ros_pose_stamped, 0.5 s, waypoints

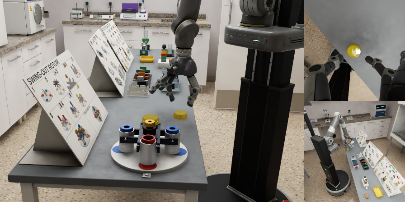R 451 -27 79, 0 0 -100, 22 -97 0, 64, tips 0 -44 176, 30 124 157, 0 43 178, -30 124 157. Base. Camera 1330 890 519, -59 -74 -34, -79 62 2
pose: {position: {x: 0.4512, y: -0.0272, z: 0.0791}, orientation: {x: 0.994, y: 0.113, z: 0.002, w: 0.001}}
gripper: {position: 0.0638}
thumb: {thumb_x: 0.0000, thumb_y: -0.0443, thumb_z: 0.1760}
index: {index_x: 0.0303, index_y: 0.1243, index_z: 0.1570}
middle: {middle_x: 0.0000, middle_y: 0.0428, middle_z: 0.1780}
ring: {ring_x: -0.0303, ring_y: 0.1243, ring_z: 0.1571}
base: {forward: 0.0000, left: 0.0000, turn_left: 0.000}

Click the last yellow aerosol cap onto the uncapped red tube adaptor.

pose: {position: {x: 0.4528, y: -0.0258, z: 0.0358}, orientation: {x: 0.994, y: 0.113, z: 0.001, w: 0.001}}
thumb: {thumb_x: 0.0000, thumb_y: -0.0442, thumb_z: 0.1761}
index: {index_x: 0.0303, index_y: 0.1243, index_z: 0.1569}
middle: {middle_x: 0.0000, middle_y: 0.0425, middle_z: 0.1787}
ring: {ring_x: -0.0303, ring_y: 0.1244, ring_z: 0.1570}
